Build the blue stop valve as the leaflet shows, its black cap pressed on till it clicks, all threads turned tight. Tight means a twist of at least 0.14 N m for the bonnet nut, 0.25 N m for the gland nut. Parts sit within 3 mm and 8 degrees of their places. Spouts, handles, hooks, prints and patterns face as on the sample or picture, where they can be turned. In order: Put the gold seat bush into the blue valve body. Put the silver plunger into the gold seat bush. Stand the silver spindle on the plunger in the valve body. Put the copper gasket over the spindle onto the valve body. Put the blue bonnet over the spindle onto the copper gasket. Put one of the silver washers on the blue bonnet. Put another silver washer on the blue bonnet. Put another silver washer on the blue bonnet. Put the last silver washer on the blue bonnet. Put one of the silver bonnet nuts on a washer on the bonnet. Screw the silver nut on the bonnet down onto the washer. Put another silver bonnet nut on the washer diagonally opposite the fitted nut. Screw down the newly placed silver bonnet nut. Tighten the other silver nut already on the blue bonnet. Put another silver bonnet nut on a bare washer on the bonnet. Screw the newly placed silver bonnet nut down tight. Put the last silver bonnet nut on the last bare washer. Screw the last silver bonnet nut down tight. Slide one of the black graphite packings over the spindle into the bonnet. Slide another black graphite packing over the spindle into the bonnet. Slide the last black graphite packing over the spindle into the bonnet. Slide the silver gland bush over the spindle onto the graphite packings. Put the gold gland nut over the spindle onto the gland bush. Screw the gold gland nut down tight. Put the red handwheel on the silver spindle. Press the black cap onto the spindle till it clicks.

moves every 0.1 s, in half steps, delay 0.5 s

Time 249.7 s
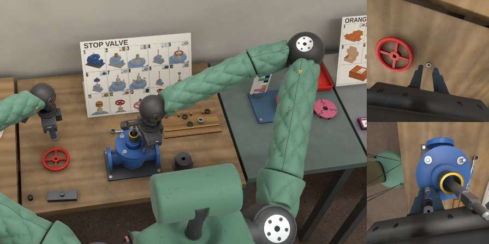C552 R504880510493600497461500592014e621775533 L418904538507600501476500597025e356805433

R504498498500612500500
R502498498500614500500e457456481
R502498498500614500500
R502496498500610500500e451458478
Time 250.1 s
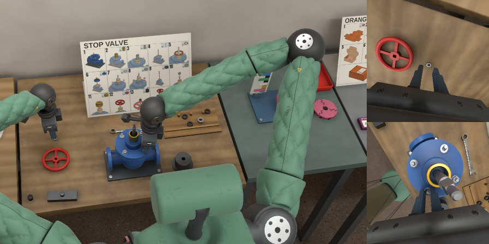C552 R504880510493600502519500598014e618767530 L418904538507600502476500597025e356805433

R502496498500604500500
R504496499500588498510
R504496499500552498507e471484492
R504496499500506500500
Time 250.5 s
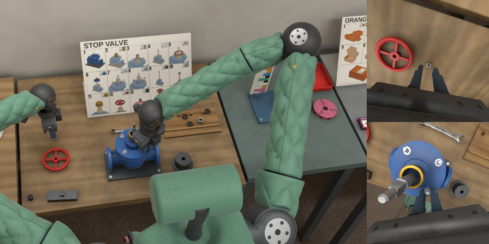C552 R503880509496600506589500546013e610756524 L418904538507600502476500597025e356805433

R506496499500452500500
R506498499500414500500e528548531
R504500499502394500500
R502498500502388500500
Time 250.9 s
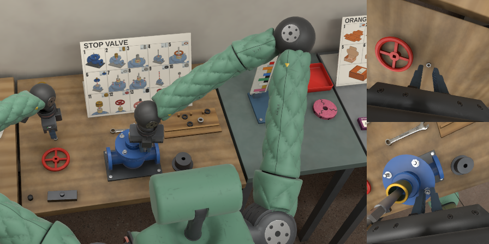C552 R503880509500600507600500498020e604749520 L418904538507600502476500597025e356805433

R502496500500388500500e535560534
R502498498500388500500
R502498498500388500500e528558531
R502498500500390500500
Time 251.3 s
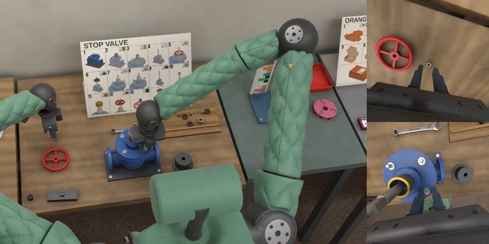C552 R504880509496600506583500556020e610755524 L419904538507600501476500597025e356805434

R502498502500396500500e517550524
R502500500500398500489
R502496500500426500500
R504498498498462500500
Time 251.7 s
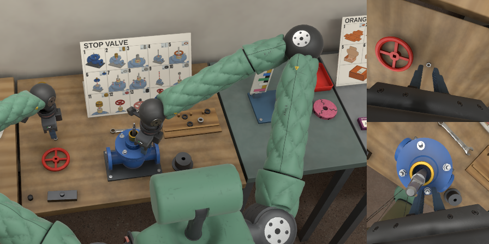C552 R504880509494600502519500598020e617766529 L418904538507600502476500597025e356805433

R504496498500512500494e494498501
R503498496500562500500
R503498496500594500500e478466489
R503496496500606500500
